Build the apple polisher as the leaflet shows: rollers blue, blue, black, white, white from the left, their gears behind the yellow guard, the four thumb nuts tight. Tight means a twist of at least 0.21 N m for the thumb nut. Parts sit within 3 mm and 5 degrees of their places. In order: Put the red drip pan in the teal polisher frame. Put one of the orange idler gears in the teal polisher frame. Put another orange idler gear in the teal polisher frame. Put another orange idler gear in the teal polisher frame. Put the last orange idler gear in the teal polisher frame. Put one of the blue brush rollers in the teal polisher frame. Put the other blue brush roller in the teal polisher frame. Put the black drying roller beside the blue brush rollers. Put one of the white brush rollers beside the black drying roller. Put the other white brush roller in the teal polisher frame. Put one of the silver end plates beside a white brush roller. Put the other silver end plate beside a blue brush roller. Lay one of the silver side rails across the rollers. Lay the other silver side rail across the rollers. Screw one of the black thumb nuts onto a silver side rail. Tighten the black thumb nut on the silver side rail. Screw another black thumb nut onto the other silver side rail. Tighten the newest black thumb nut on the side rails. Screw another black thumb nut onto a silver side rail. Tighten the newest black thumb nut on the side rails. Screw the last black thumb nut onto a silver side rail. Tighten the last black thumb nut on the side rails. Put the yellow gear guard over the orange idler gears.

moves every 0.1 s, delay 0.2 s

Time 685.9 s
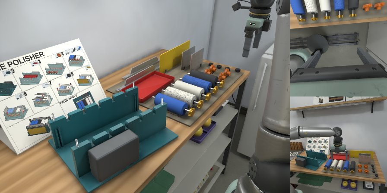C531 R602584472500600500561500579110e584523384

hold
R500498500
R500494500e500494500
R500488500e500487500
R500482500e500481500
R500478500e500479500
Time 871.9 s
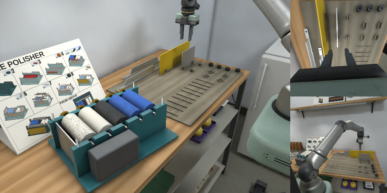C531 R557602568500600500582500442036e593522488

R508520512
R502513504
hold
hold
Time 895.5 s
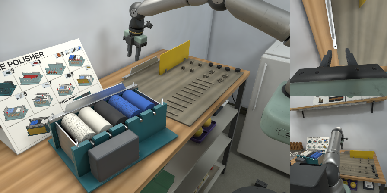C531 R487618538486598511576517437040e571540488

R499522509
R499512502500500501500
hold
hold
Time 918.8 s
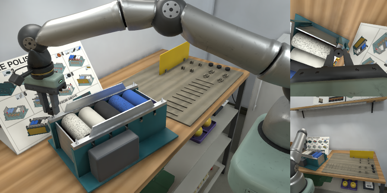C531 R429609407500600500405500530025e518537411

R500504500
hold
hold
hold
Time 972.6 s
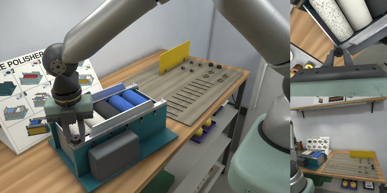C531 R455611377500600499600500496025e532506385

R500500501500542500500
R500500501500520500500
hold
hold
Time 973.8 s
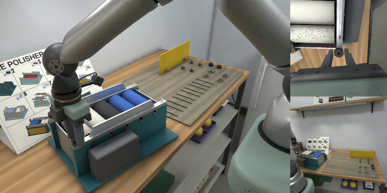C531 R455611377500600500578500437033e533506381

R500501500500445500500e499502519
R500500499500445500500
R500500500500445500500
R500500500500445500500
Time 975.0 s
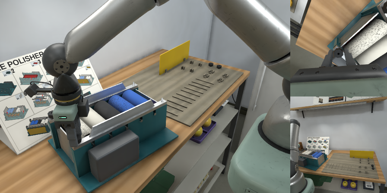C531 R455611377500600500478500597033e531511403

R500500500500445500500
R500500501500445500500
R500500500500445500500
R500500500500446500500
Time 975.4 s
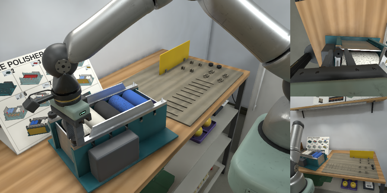C531 R455611378500600500413500549033e531515411

R500501500500446500500
R500501500500445500500e498513516
R500500499500445500500
R500500500500445500500
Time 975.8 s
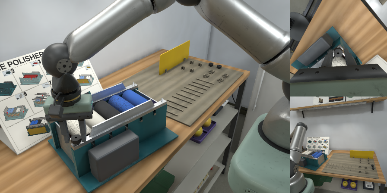C531 R455611377500600500405500468033e529520417

R501500500500445500500
R501500500500445500500e499514514
R500500500500449500500
R499501500500469500500
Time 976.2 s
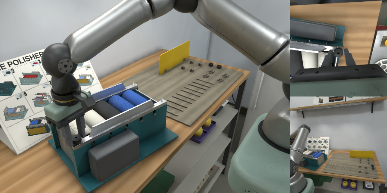C531 R455611377500600500461500408033e529525422

R500500500500489500500
R500500500
hold
R500500500500501500467
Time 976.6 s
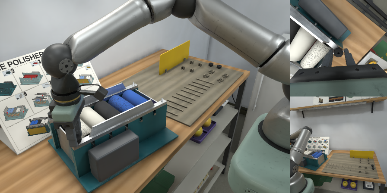C531 R455611377500600500499500400033e528527424

hold
R500500500
hold
R500500500500504500500
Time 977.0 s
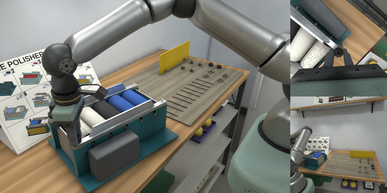C531 R455611377500600500498500400026e528527424

R500500500500523500500
R500500500500544500500
R500500500500553500500e502489491
R500500500500554500500
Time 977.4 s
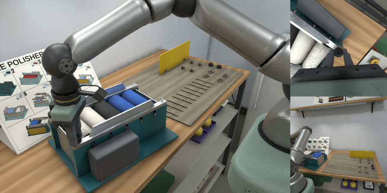C531 R455611377500600500474500403026e529525422

R500500500500555500500
R500500499500555500500
R500500499500555500500
R500500500500555500500e501490487
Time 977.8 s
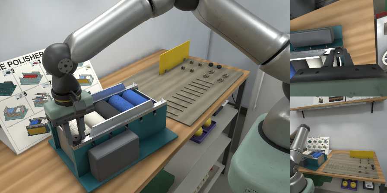C531 R455611377500600500411500454026e530519417

R499500500501555500500
R499500500501555500500
R499500499500555500500
R499500500500554500500
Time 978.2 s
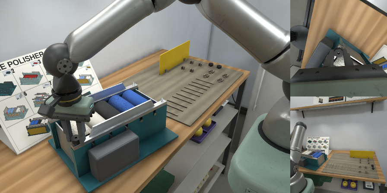C531 R455611377500600500407500536026e530514410

R499500500500555500500
R499500500500555500500e501493486
R499500500500555500500
R499500500500555500500
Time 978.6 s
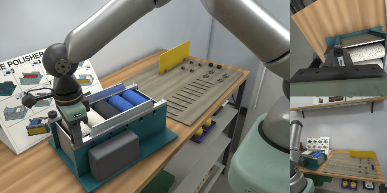C531 R455611377500600500464500593026e531511403

R499500500501555500500
R499500500501555500500
R499500500500555500500
R499500500500555500500e500497486
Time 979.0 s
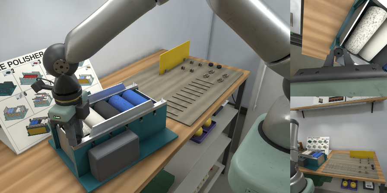C531 R455611377500600500545500589026e532508395

R499500501500555500500
R499500501500555500500
R499500501501554500500
R499500501500555500500
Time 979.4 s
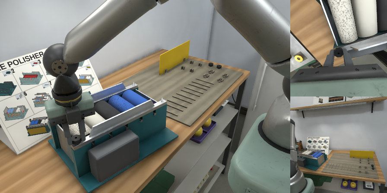C531 R455611377500600499597500526025e532506388

R499500501500555500500
R499500501500551500500
R500500501500532500500
hold
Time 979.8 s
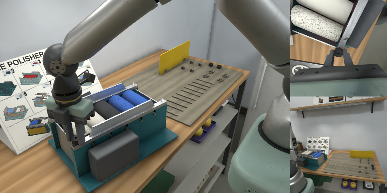C531 R455611377500600500585500447025e533505381

hold
R500500500500500499500
hold
hold
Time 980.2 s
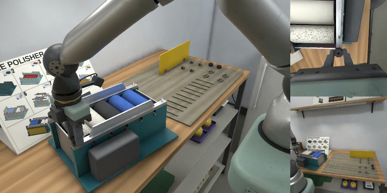C531 R455611377500600500573500432025e533506380

R500500501500500500500
R500500501500500500514
R500500501500500500508
hold
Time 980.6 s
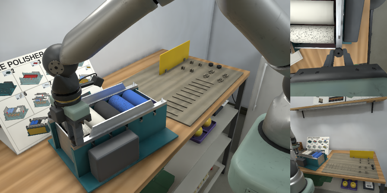C531 R455611377500600500573500432025e533506380

R500500499
R500500499500495500500
R500500499500474500500
R500500500500454500500e499501517
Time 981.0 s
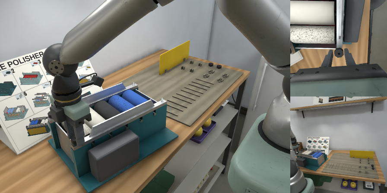C531 R455611377500600500574500433033e533506380

R500500500500447500500
R500500500500446500500
R500500500500445500500
R500501500500445500500
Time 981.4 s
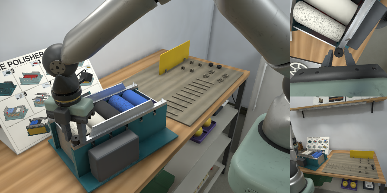C531 R455611377500600500600500493033e532506387

R500501500500445500500
R500500500500445500500
R500499501500445500500e499506520
R500500500500445500500
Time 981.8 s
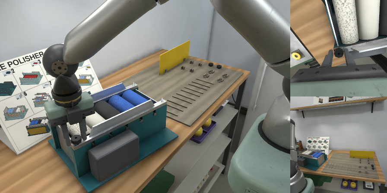C531 R455611377500600500572500570033e532507394

R500500500500445500500
R500500500500446500500
R500500500500446500500
R500501500500445500500
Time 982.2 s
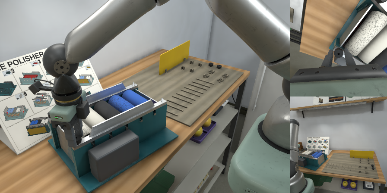C531 R455611377500600500496500600033e532510402

R500500500501445500500e497510518
R500500500501445500500
R500500500500445500500
R500500500500445500500
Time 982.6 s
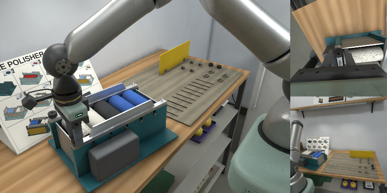C531 R455611377500600500423500564033e531514409

R500500500500446500500
R500501500500446500500
R500500500500445500500e498514516
R500500500500445500500
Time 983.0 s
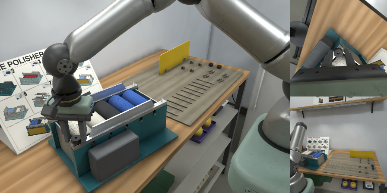C531 R455611377500600500401500486033e530518416

R500500500500445500500
R500500500500445500500
R500501500500446500500
R500501500500451500500e498513511
